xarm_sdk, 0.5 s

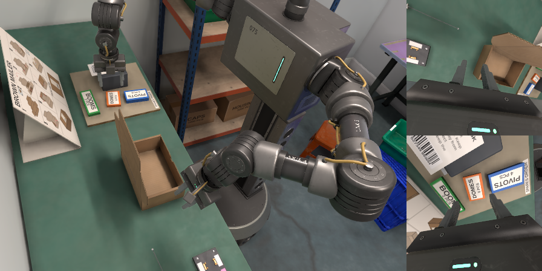R 473 -397 111, 0 0 -100, -92 39 0, 68. L 547 197 181, 29 -28 -92, -3 -96 28, 34. Camera 859 498 973, -48 -44 -76, -79 59 16
right.set_servo_cartesian([472.7, -397.3, 111.5, -179.8, -0.1, -112.7])
right.set_gripper_position(524)
left.set_servo_cartesian([547.5, 197.1, 180.6, 163.0, -16.5, 3.3])
left.set_gripper_position(259)

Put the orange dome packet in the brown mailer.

right.set_servo_cartesian([472.1, -393.9, 32.6, -179.9, -0.2, -112.6])
left.set_servo_cartesian([547.6, 197.2, 180.1, 163.0, -16.4, 3.3])
